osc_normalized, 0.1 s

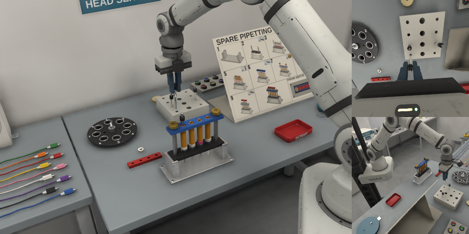R 587 -354 138, 0 0 -100, -72 -69 0, 13. Base. Camera 234 622 665, 29 -80 -52, -95 -31 -6

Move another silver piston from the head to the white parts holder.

[0.000, -0.001, -0.016, 0.000, 0.000, 0.000, 0.84, 0.000, 0.000, 0.000]
